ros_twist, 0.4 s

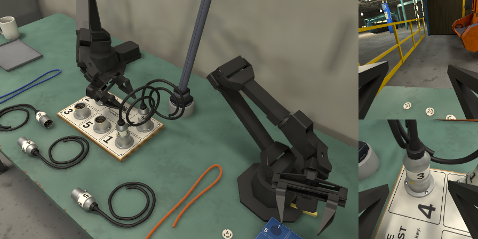R 204 -60 111, -32 70 -64, 92 40 -2, 66. L 249 609 229, 93 37 -6, 35 -91 -20, 66. Camera 633 660 794, -50 -53 -68, -73 68 1

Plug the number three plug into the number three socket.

right_twist: {linear: {x: -0.030, y: 0.064, z: -0.023}, angular: {x: 0.03, y: -0.04, z: -0.01}}
right_gripper: {position: 0.066}
left_twist: {linear: {x: 0.000, y: 0.000, z: 0.000}, angular: {x: 0.00, y: 0.00, z: 0.00}}
left_gripper: {position: 0.066}
